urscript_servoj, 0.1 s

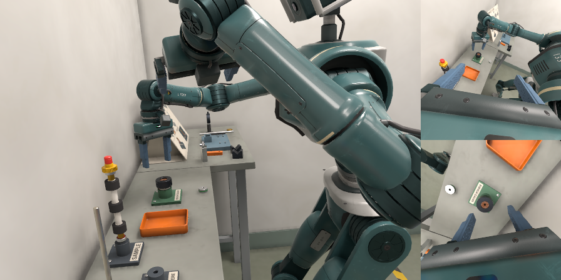R joints 77 9 -69 74 -109 102 97, 519 -12 133, 2 2 -100, 60 80 3, 72. L joints -1 77 44 112 -41 89 -31, 327 315 391, 25 -84 -48, -94 -34 9, 110. Torso joints 413. Base. Camera 235 903 441, 12 -96 -26, -99 -11 -8
servoj([1.3377, 0.1620, -1.1969, 1.2954, -1.9014, 1.7880, 1.6926]) # right
rq_move(89) # right
servoj([-0.0211, 1.3444, 0.7640, 1.9473, -0.7105, 1.5487, -0.5352]) # left
rq_move(0) # left
set_torso([0.413])
set_base([0.000, 0.000, 0.0000])

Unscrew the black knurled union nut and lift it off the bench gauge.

servoj([1.3374, 0.1246, -1.1968, 1.2385, -1.8923, 1.7987, 1.7227]) # right
